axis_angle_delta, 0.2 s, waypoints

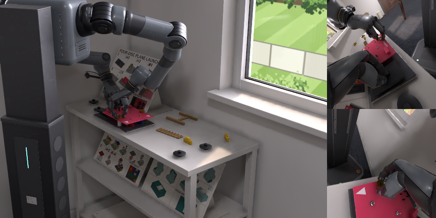R 338 -156 66, -1 -1 -100, -23 97 -1, 17, tips 15 29 123, 25 64 124, 6 62 123, -13 40 59. L 481 -47 47, 0 0 -100, 52 86 0, 8, tips 16 -33 123, 24 -57 125, 6 -58 125, -14 -43 56. Base. Camera -1542 -1036 849, 89 31 -34, 33 -94 0

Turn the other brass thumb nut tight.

right position: 0.1 0.2 0.0; rotation: 0.01 -0.01 -1.00 40.5; gripper: 0.3; thumb: 0.3 1.7 -0.5; index: -0.1 -0.9 -0.3; middle: 0.0 -0.6 -0.2; ring: 0.0 0.1 -0.2
left position: 0.1 0.1 -0.4; rotation: -0.13 -0.60 0.79 0.6; gripper: 0.0; thumb: 0.1 -1.8 -0.6; index: -0.1 1.1 -0.4; middle: 0.0 0.8 -0.3; ring: 0.0 0.1 0.0
base: 0.0 0.0 0.0
